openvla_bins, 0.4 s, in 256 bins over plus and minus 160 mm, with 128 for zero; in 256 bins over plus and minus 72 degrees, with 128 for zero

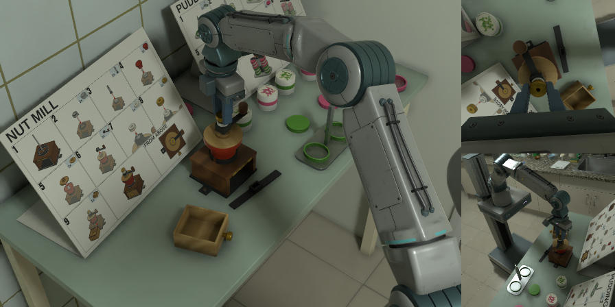R -18 -87 1386, 1 72 70, 53 59 -61, 28. Camera 1095, -1 -72 -70

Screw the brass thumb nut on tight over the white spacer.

128 128 128 129 188 186 0
